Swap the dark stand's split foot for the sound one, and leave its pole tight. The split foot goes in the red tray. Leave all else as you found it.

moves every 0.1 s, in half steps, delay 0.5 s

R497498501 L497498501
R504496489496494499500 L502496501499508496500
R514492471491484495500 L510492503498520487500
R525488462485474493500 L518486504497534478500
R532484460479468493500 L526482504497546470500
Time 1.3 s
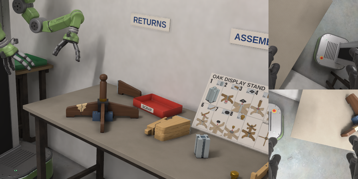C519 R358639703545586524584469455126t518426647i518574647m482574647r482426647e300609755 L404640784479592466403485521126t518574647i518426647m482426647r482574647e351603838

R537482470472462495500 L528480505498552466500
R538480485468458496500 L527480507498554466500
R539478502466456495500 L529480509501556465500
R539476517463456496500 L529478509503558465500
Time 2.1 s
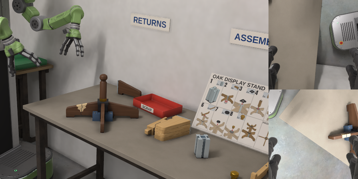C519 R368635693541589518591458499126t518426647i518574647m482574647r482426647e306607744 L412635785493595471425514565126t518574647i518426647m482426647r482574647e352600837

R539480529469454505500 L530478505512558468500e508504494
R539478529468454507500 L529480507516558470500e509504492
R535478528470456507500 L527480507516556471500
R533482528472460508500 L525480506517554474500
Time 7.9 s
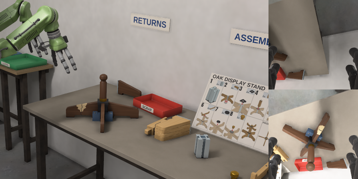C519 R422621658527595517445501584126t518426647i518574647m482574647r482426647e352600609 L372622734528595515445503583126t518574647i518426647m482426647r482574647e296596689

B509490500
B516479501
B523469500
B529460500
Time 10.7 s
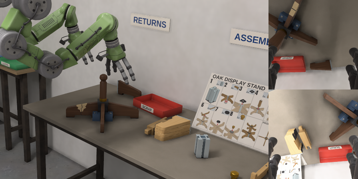C519 R489623636525595518443500582126t518426647i518574647m482574647r482426647e418600585 L437623710527595516443502582126t518574647i518426647m482426647r482574647e360596664

R465502575505560518500t500506500i500489500m500489500r500511500 L462518618517532512500t500494500i500511500m500511500r500489500
R463502574505560516500t500505500i500489500m500489500r500511500 L461518613517532512500t500495500i500511500m500511500r500489500
R465502575503562516500t500506500i500489500m500489500r500511500e516478554 L463516608517530512500t500494500i500511500m500511500r500489500e508502526
R466500573501562515500t500507500i500489500m500489500r500511500 L470512587513522511500t500493500i500504500m500504500r500491500
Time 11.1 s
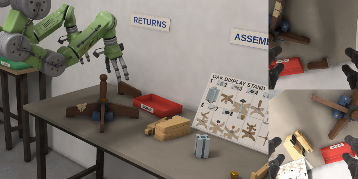C519 R485623645521597515465493593111t518436647i518563647m482563647r482436647e421600589 L433625724525595519454494589111t518564647i518437647m482437647r482564647e361596667

R466500573501562515500t500508500i500489500m500489500r500511500 L480508561510516508500t500492500i500504500m500504500r500496500
R468504574499562515500t500508500i500489500m500489500r500511500 L490504530507508504500t500492500i500504500m500504500r500497500
R468502572500562513500t500509500i500495500m500495500r500505500 L496500507504502501500t500501500i500505500m500505500r500495500
R467502569499560510500t500509500i500496500m500496500r500504500 L499498497t500492500i500519498m500519498r500480498
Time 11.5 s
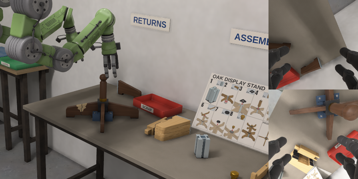C519 R478625662514599509511489599089t518445647i518550647m482550647r482449647e426598600 L425630749522595524478480595090t518556647i518450647m482450647r482551647e365595676

R469508562497556510500t500509500 Lt500498500i500501500m500501500r500499500
R479522544499538508500t500502500i500492499m500492499r500508499 Lt500496500r500505500
R489534520501518504500t500510498i500481496m500481496r500519496
R497524503502508501500t500503499i500497499m500497499r500503499
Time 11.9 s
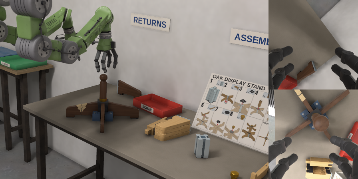C519 R470626681505600503561495579065t518456647i518537647m482537647r482463647e430592617 L421632761520594528489474596074t518547647i518456647m482456647r482543647e367594682

Rt500501500i500506501m500506501r500494501
hold
R499498496
hold
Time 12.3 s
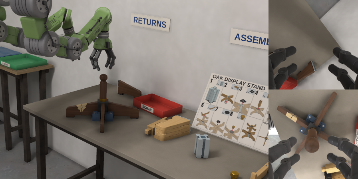C519 R465629691500600499581500559053t518463647i518532647m482532647r482468646e432592626 L421632761520594528488474596068t518543647i518459647m482459647r482540647e367594682

hold
R501498496 L501498498
L501496496
R502498494
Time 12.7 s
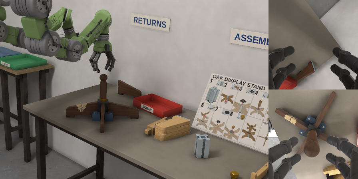C519 R465631691500600500582500557052t518465647i518533647m482533647r482467647e432594626 L422632761520594528488474596069t518543647i518458647m482458647r482543647e367594682

hold
hold
R499498497
R501498492500498500500t500505500i500495500m500495500r500505500
